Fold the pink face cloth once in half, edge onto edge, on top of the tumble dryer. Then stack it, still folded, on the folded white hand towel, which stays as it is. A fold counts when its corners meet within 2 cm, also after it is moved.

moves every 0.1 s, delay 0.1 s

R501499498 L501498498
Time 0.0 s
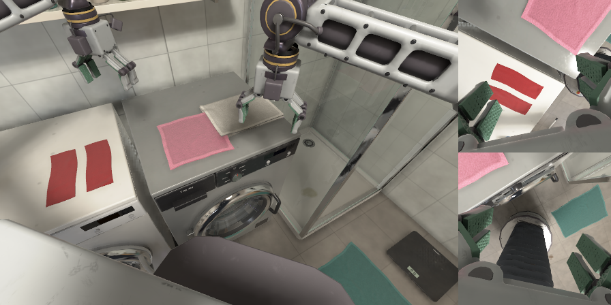C548 R524583345500600500595500469112e606541287 L419576377500600500595500470112e366538295

L507504500500497500500
L518515504500491500495
L529527507500485500500
L537535509500481500494
L539540510501479500500
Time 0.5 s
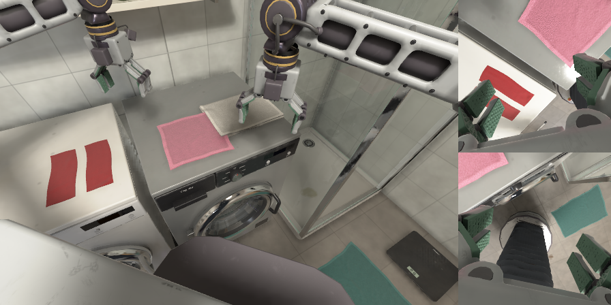C548 R525583345500600500595500470111e606541287 L428585380500600500599500486106e369537298

R501498499 L539544510501479500497e523493526
L537545509500479500500e525493526
L536545508501478499500e527497527
L533544507501479499500
L529541507501482500500
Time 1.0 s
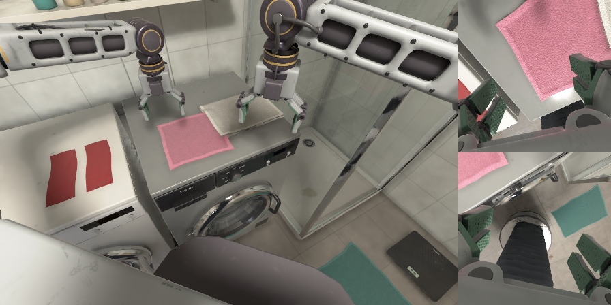C548 R524583345500600500595500469111e605541287 L448610386500600499596501527101e381534312

L523533505501488500500
L518525503e515512514
L511514501501499499500e508514509
hold
L501499499
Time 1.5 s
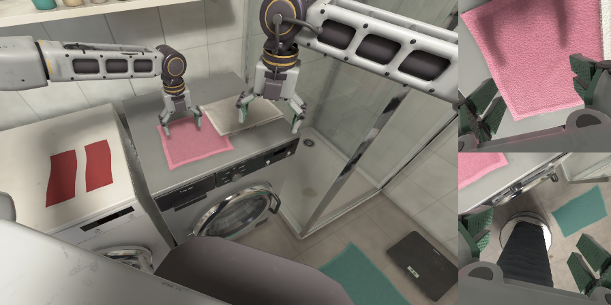C548 R524583345500600500595500469112e605541286 L458625389499600500591501540101e390539320

hold
hold
hold
hold
L500496498
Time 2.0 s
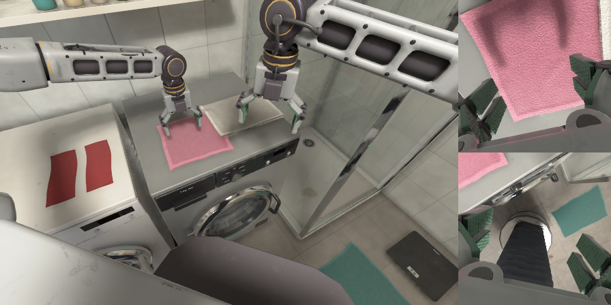C548 R524583345500600500595500469111e605541287 L458625389500600500591500540101e390539320

hold
L501497498
hold
hold
L500500499
L501511500
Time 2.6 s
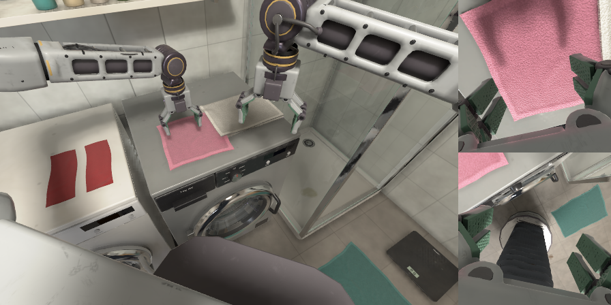C548 R524583345500600500595500469111e605541287 L458625389500600500592500540101e390539320

L501523500
L501527501500501500500
L501525501
L502518500
L501512499
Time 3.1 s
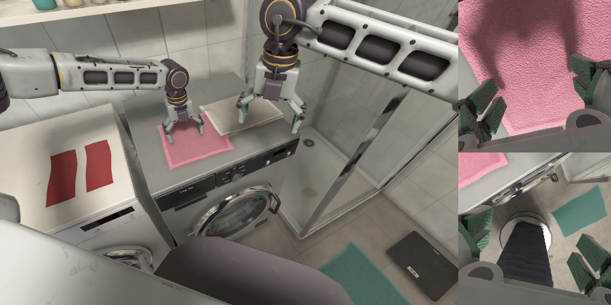C548 R524583345500600500595500469111e605541286 L458636389500600500592500539101e392543322

L500506499
L500502498
L501500498
L501501499
L500501499
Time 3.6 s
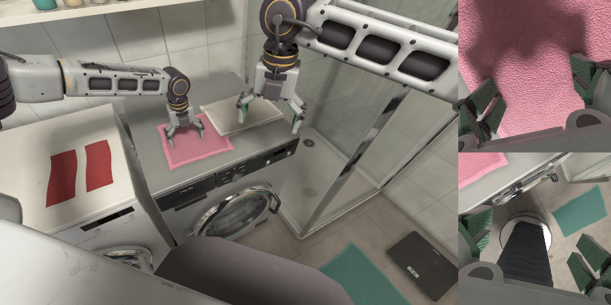C548 R524583345500600500595500469112e605541287 L458640390500600500592500540101e393545323

hold
hold
L499501497
L492501491
L483501483500499500500
L479501477500497500500
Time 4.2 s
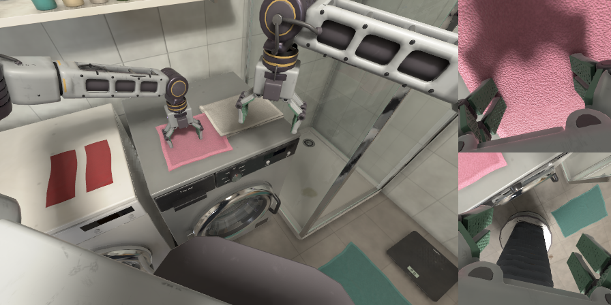C548 R524583345500600500595500469111e605541287 L456641388500600500592500540101e391545322

L480501473499496500500
L486501474499496501500
L493501478499497501500
L499501483499498500500
L501501488
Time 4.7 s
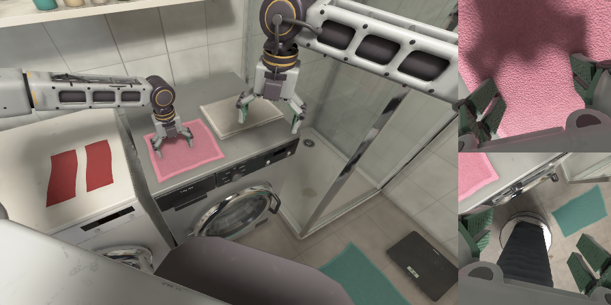C548 R524583345500600500595500470111e605541287 L449641376500600500589500545101e380547313

L501501492500499500500
hold
L500501497
hold
R499500500500499500488 L501499498
R492506505500494500500 L501488500
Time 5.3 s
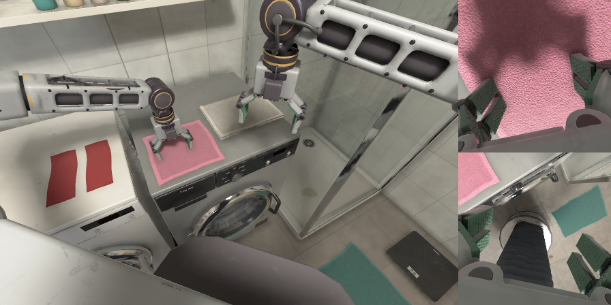C548 R524583345500600500595500470112e605541287 L449641374500600500589500546101e379547312

R484514512500488500467 L503475503499500501490
R475522518501482500500 L509465514500500501472
R471528522501478500460 L516462525500500500460
R471533522500477500460 L521469533499500500463e529488523
R471534522501476501460 L524478539500500500463e538489528
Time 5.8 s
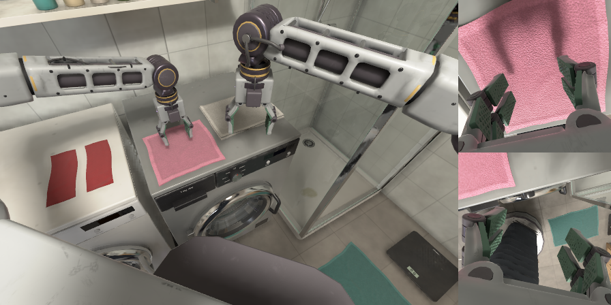C548 R513595354501600499600499499076e594545293 L454626383500600500589500546064e382544315

R472535521501476501472 L526485543e543495529
R473535520501477501487 L526491542500500500491e545501527
R474533518502479501500 L524495539e545504524
R478529516502482500500 L521498535e543505520
R484523512501489500500 L517499527
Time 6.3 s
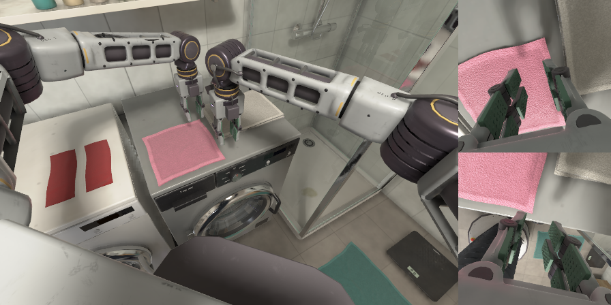C549 R498614366500600499592500540036e575554297 L467621405500600498589501546036e404541328

R489516507 L512499518
R495507503 L506499509
hold
hold
R500499498
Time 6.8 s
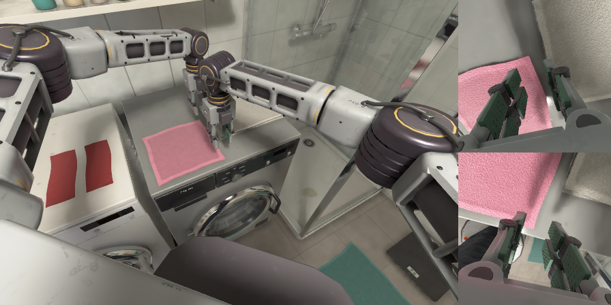C549 R494621369500600500589500546036e566557298 L471621413500600498589501546036e415543333

hold
hold
R501498498
R501497497
hold
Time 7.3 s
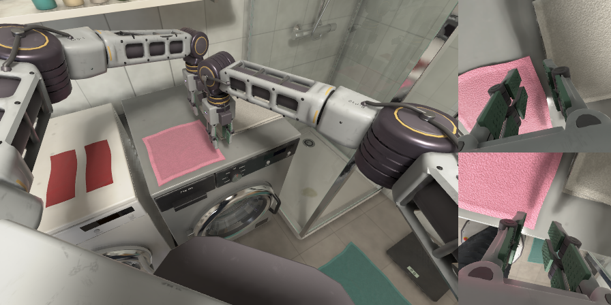C549 R494621369500600500589500546036e566557298 L471622413500600499589501546036e415543332

hold
hold
R500505497500499500500 L498505496
R497517494500497500500 L492517493501498500500
R495526492501496500500 L488525491501497500500
R495527493501497500500 L488526491501497500500
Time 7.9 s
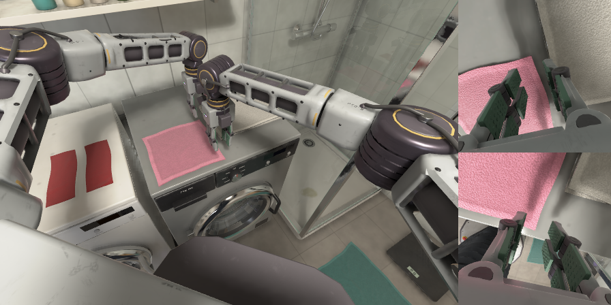C548 R492626368500600500588500548036e565560298 L469627411500600500588500548036e411545332

R496522495 L492521493
R499515496 L497514496
R501509498 L501509498
R502505499 L502504498
R501502498 L501502498
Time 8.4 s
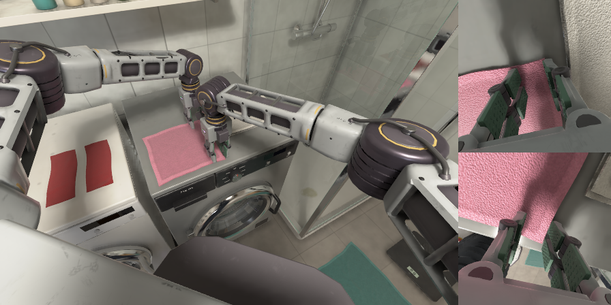C548 R491636366500600500587500550036e565564297 L466636409500600500587500550036e410548331

R500500498 L499501499
R500501498 L500501499
R501501499 L500502498
R501501499
R501502499
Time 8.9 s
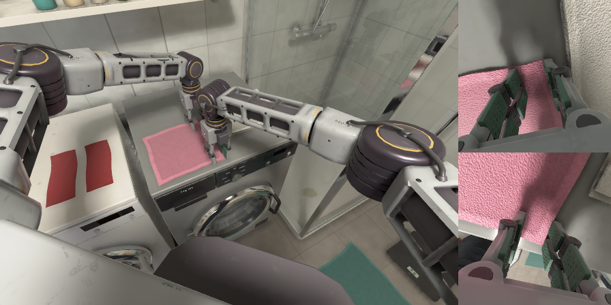C548 R491637366500600500587500550036e564565298 L466638410500600500587500550036e410549332

R501502499
L500502498
R500502498500499500491 L500502498500500500492
L499502498
R499501497500500500490 L498502497500500500490
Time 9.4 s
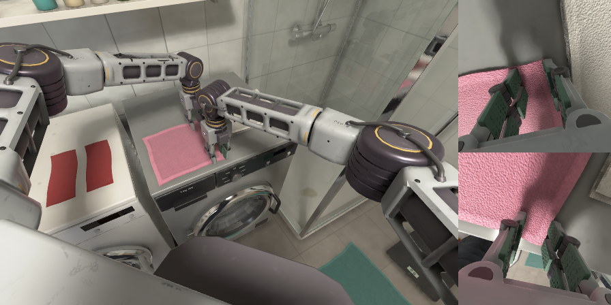C548 R491638367500600501586500551028e564565298 L466638410500600501587500550030e410549332

R499502498 L498502497
R499502498500500500492 L498502497500500500490
R498501497 L497502497
R499501497500500499494 L498501497500500500494
R498502497 L498501497
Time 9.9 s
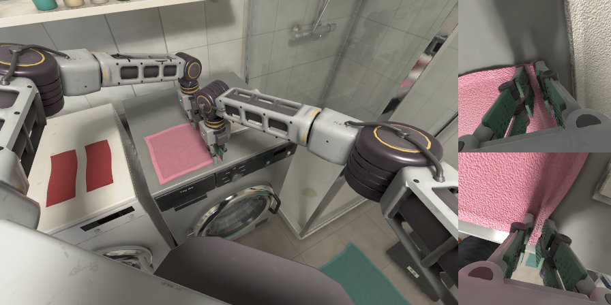C548 R490638366500600501586500550013e564565298 L465638409500600501587499550013e408549331

R499501497500500500494 L498501497500500500494
R499501496499500500494 L497502497499500500494
R500502497 L498502497
R500502498500500500500
hold
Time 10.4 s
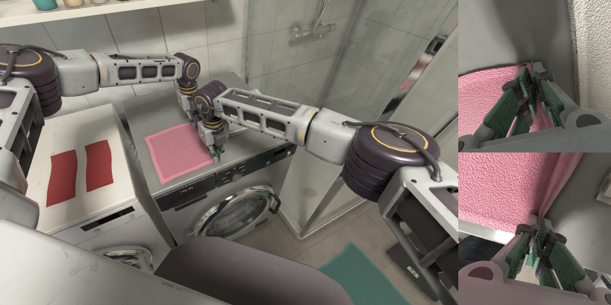C548 R489638366500600500586500550005e563565298 L464638409501600501587499549007e407549331

R501502498500500500490
hold
hold
hold
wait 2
R500493498 L498493497
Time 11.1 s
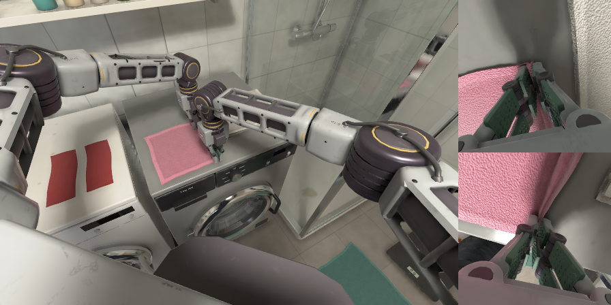C548 R489638366500600501586500550004e563565298 L464638409501600501587499549007e407549331

R498484497 L496484497
R495475495 L494475495
R491471492 L491470492
R485471488 L484470489
R479475485 L478474486500500501500
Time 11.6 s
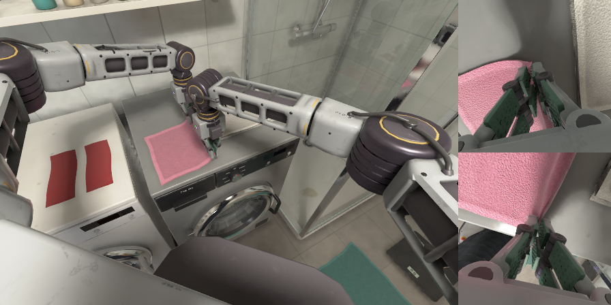C549 R485627363500600501586500550004e563561298 L460627406501600500587499550006e402546328

R473482482 L473482483e477494486
R472488482 L472488483e477494484
R483494488 L482494489e487500491
L495497496e499500499
R502499499 Le504501503
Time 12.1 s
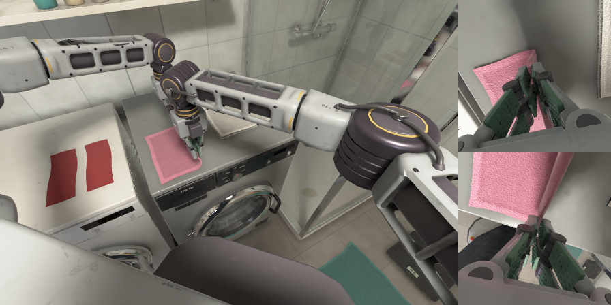C548 R474620356501600501586499550004e557557298 L449620399500600501587499550006e390542321

hold
L500499498
hold
hold
R500498498
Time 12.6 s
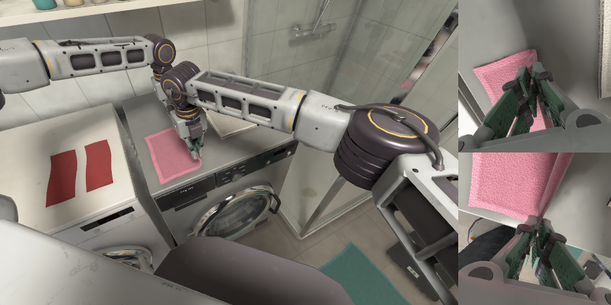C548 R474621356500600500586500550004e557557298 L449621399500600500587500550006e390543320

R500498498 L500498499
hold
R501498498 L500498498
hold
hold
R487500492500500502500 L486500493
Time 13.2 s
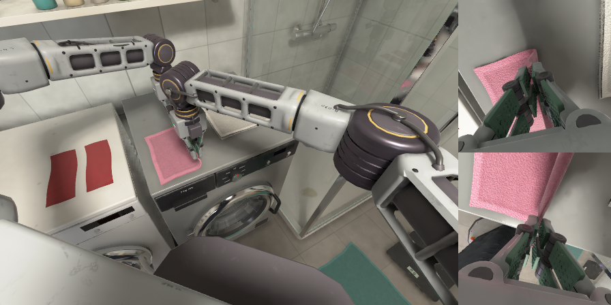C548 R474621356500600501586500550004e557557298 L449621399500600500587500550006e390543320

R474504485501500504500 L472503487
R469509483502501505500 L468508484
R473513485502501505500 L471513486
R480516488501500505500 L478517489
R486519491501500505500 L485519492
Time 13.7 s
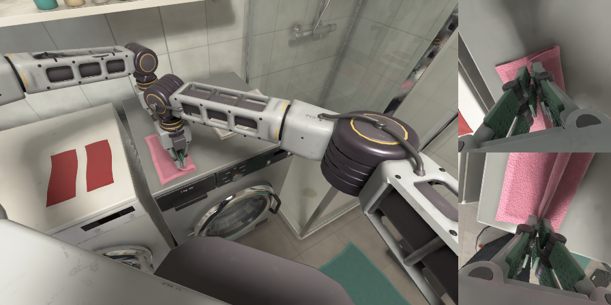C548 R461626350493600503587504550004e553560298 L435626393500600500587500550006e381545313

R492519494 L491518495e499503499
R496516496501501502517 L496516497500500500516
R499509497 L498508498
R501502498500500500500
hold
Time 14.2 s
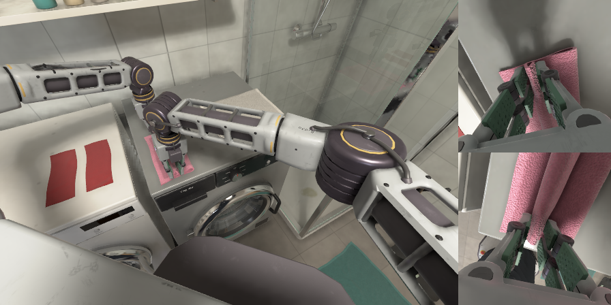C548 R457634348489599504587507549022e551565297 L431634391500600500587500550022e378547311

R500498498500500501516 L500498498500500500516
R496496496498500503500 L496498496
R491495493497499506514 L490498493500500500514
R487495491496499508500 L487498491
R487495491496500508500 L486497490
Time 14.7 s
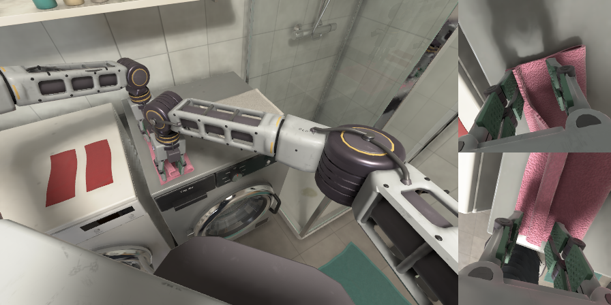C548 R454633347483599500586514550044e551566297 L428634390500600500587500550045e376548309

R488493491496500507500 L487495491
R491490492497500505500 L490491493
R497484496 L497483496
R504476499 L502477500500502501500
R515471497500500498500 L506479505500512500500
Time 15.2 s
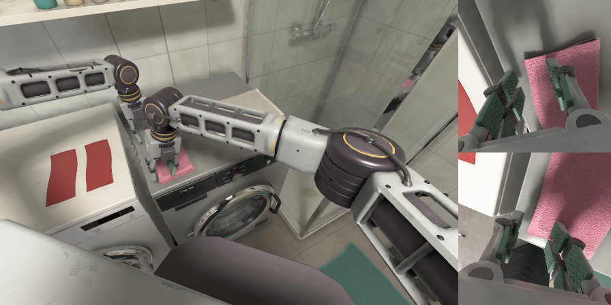C548 R449627344475597496584524549044e552567296 L424629387501600500587499549045e372548304

R525471494500500496505 L509483508500524499504e508494509
R527473494501500495500 L509486509499532498500e510493511
R525475494501500494500 L508488508499536497500e510496511
R523478494501500494500 L507490506499538497500e509499510
R520480494501500494500 L506490505500538497500e509498510
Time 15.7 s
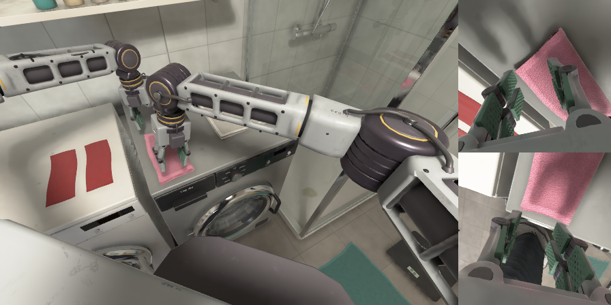C548 R461613341482598497586517549049e561559298 L427622392503600498600497499049e375545307

R519480495501499493500 L506490505500538497500
R517486495501500493500 L505492505500538498500
R513493496501500493500 L505496503500538498500
R510498497501500494500 L504498502500537497500
R507499498501500495500 L502498501499533497500e509500509
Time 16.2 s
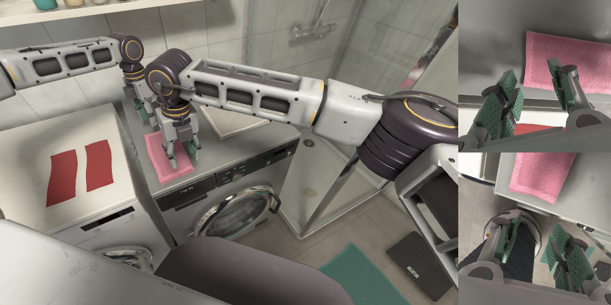C548 R470607340495600499587505549049e565553299 L430619395505600494574492433049e378545311

R506499498500500496500 L502498500499526498500
R504499497500500497500 L502498499500514499500
L501498499501504500500
R500498498
R500498499
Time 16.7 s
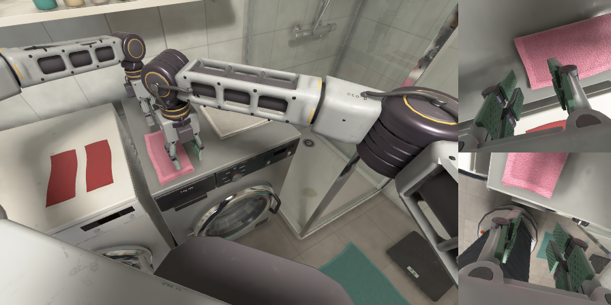C548 R472607339500600500587500549049e564551298 L430619395505599491549490413049e380545313

L500498498500500500500
hold
R502499499
R502499500
hold
hold
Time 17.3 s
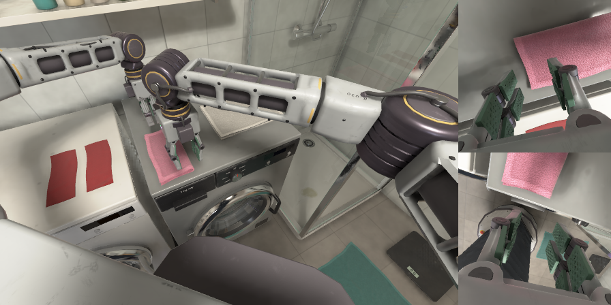C548 R472607340500600500587500549049e564551298 L430619395505599491549490413049e380545313

L501498499500500500505
L502507498
L503520495500501501500
L504528494500502501500
L504527495500502500500
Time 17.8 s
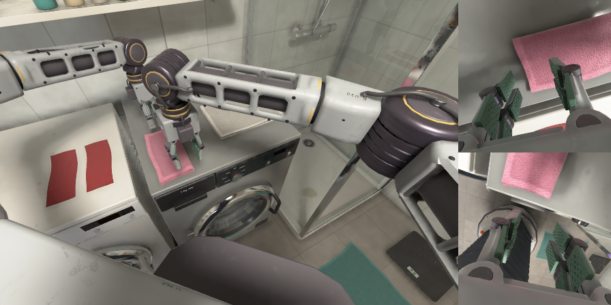C548 R472607340500600500587500549049e564551299 L431624395505599491549490413054e381547313

L503522496
L501515497
R501498498 L501508498
L501503498
L501501499
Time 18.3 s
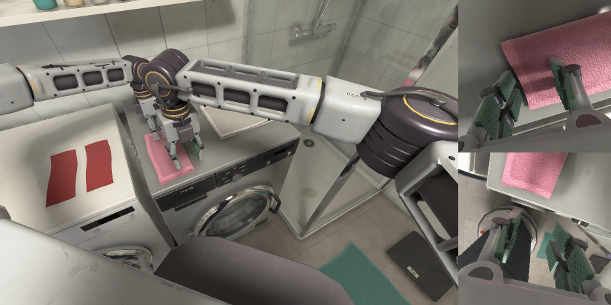C548 R472607340500600500587500549049e564551298 L432635393505599490547489412054e382550314

L501501499
L501501498
L500501498500501500490
L501501497
L502501495500500500490
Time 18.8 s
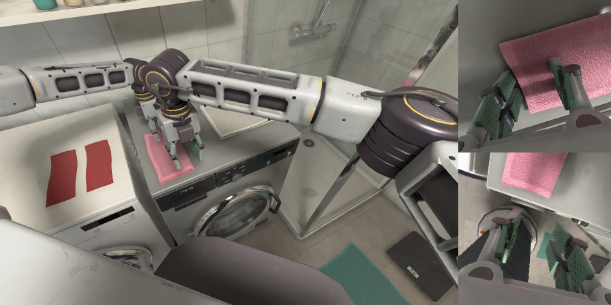C548 R472607340500600500587500549049e564551298 L432637393505599491547489412054e382551315

L503501494500500500490
L503501494500500500490
L503501494500500500490
L502501495501500500490
L502501494500500500490
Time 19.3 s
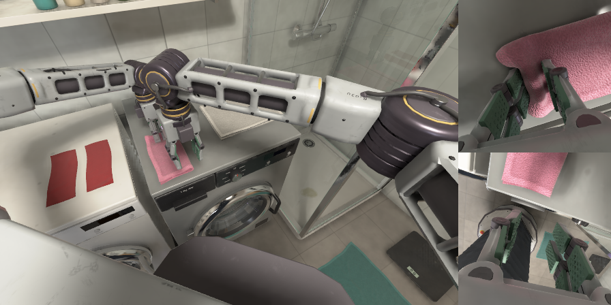C548 R472607340500600500587500549049e564551299 L433638391505599490546489412031e381551314

L502501494500499501490
L502502494500500501490
L502501494500500500492
L502501495500500500494
L501501497500500500495
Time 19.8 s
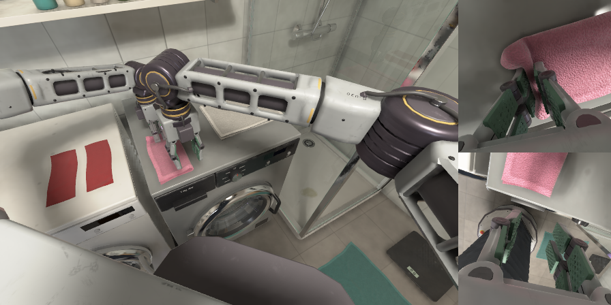C548 R472607340500600500587500549049e564551299 L434637389505599490547489412010e380551313

L500501498500500500495
hold
hold
R508497498 L500496498
R519495497500502500500 L500487498
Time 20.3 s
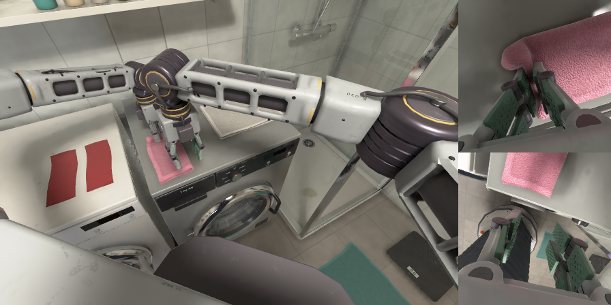C548 R472607340500600500587500549049e564551299 L434637389505599490546489412009e380551313

R531492496500503500500 L501474498500499501500
R541490495500504500500 L502462498501498501500
R546490494500504500500e539501494 L504453499501498501500
R546491494500504500500e539503492 L504448500500497500500e502487501
R546493494499504500500 L506446501499497500500e506484505
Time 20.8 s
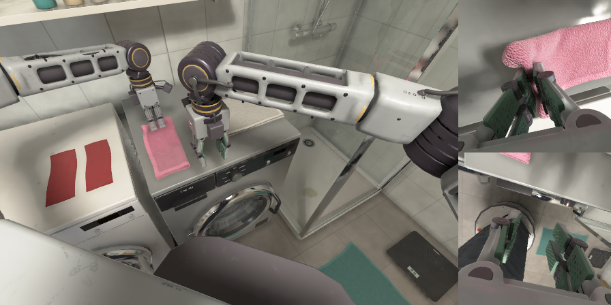C548 R491603338500600500590500543049e581549297 L435619389505600492549490413009e378547311

R546492495499505500500 L508444504500497501500e507484505
R546495495500505499500 L512449504500495501500e512486510
R546496495500504499500 L517451507500490501500
R546496495499504500500 L524456510500485501500
R546497494499505500500 L531463513500481502500
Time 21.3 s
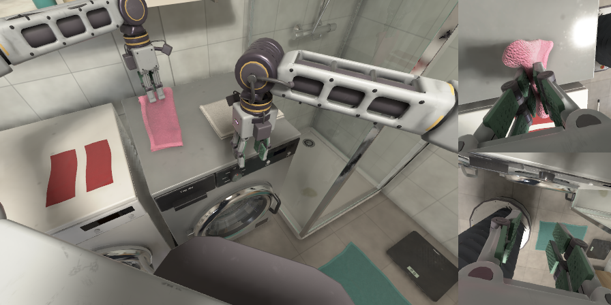C548 R516601336499600501593500536049e603550289 L441592392505600492559490420009e381540313

R544498495500504499500 L538469517501479502500
R540499495500503499500 L545477520501478502500e542483525
R532499496 L550485523502478500500
R524499497 L554490525503478498500
R515499498 L556495527504477495500
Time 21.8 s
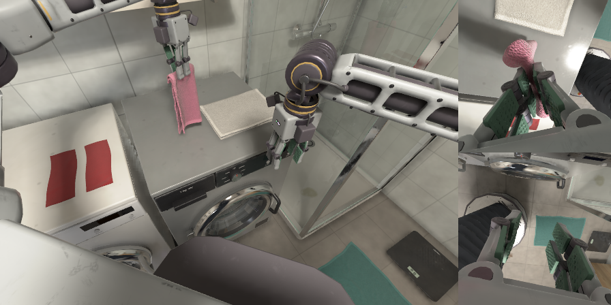C548 R537601333500600500595500530049e619550278 L464580404506600495586492449009e399532325

L558499527505477491500
L558499527505478488500e541502514
L557500527505478487500
R500499498 L557498527505477486500
L557500527504478484500
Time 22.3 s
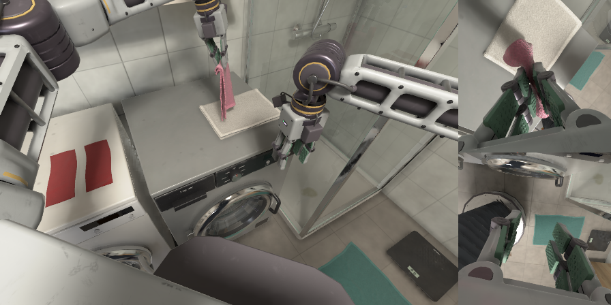C548 R539601333500600500595500530049e622551276 L499579421525596509597476491009e426533334

L554500526503478484500
L550501524501478484500
L544500521499479484500
L538500518498480485500
L531501515499484487500
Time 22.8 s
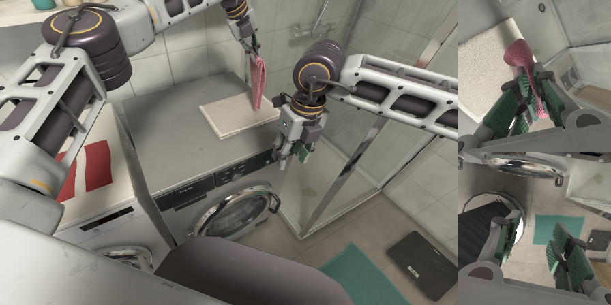C548 R539601333500600500595500530049e621551275 L523580433543588521585453523009e442538336

L526500512500489490500
L520500509501493492500
L515500506501495494500
L507501503500497496500
L502499500
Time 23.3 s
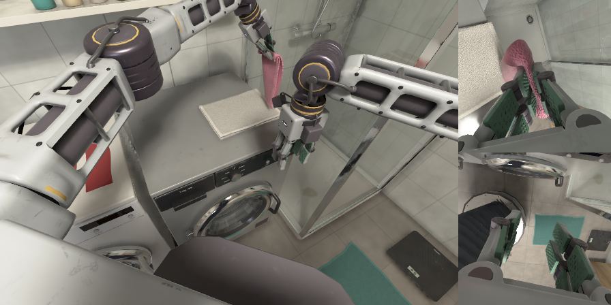C548 R539601333500600500595500530049e621551275 L535581439552581527572441536009e455542335

L499498498501499499500
L499498496501499499500
hold
L498498497
hold
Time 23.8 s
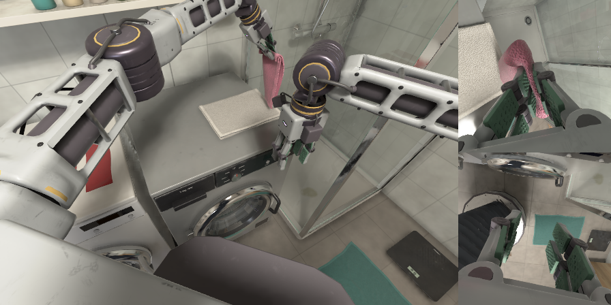C548 R539601333500600500595500530049e621551275 L535581440553580528571440537009e456543335

hold
hold
R499498499 L499499495
hold
L498498497500499499500
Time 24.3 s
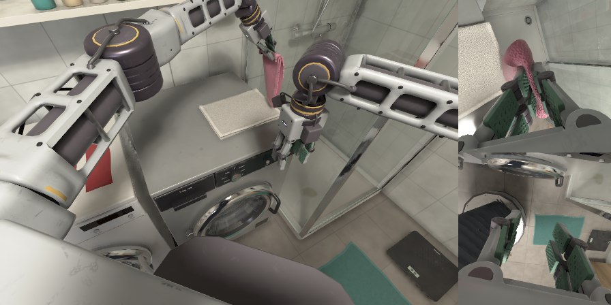C548 R539601333500600500595500531049e621551276 L535581439553580528571440537009e455543335

hold
hold
hold
hold
hold
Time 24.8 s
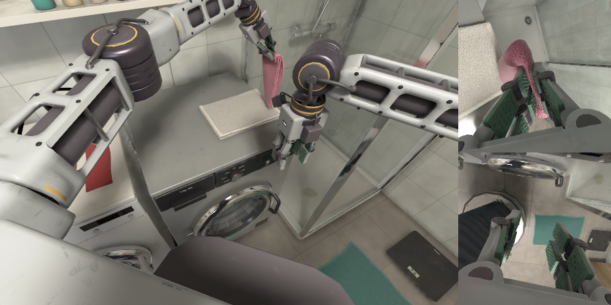C548 R539601333500600500595500530049e621550276 L535581440553580528571440537009e454543335

hold
hold
hold
hold
hold
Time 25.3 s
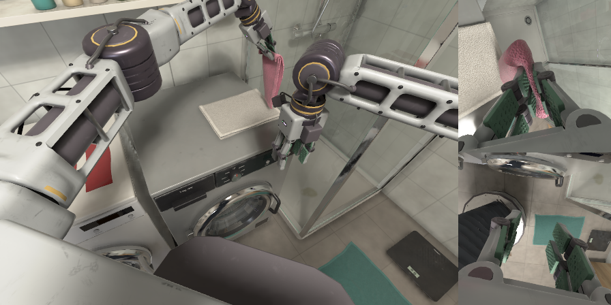C548 R539601333500600500595500530049e621550276 L535581440553580528571440537009e454543335

hold
hold
hold
hold
hold
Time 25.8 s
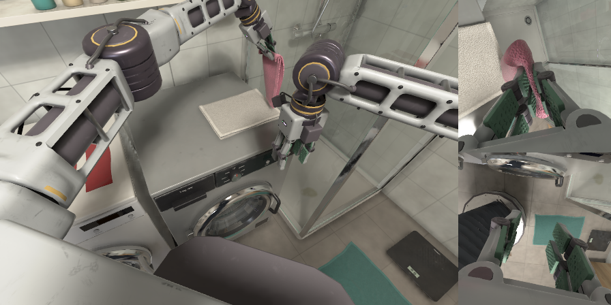C548 R539601333500600500595500530049e621550276 L535581440553580528571440537009e454543335

hold
hold
hold
L491500493498500502500
L482503490497500504500e496496501
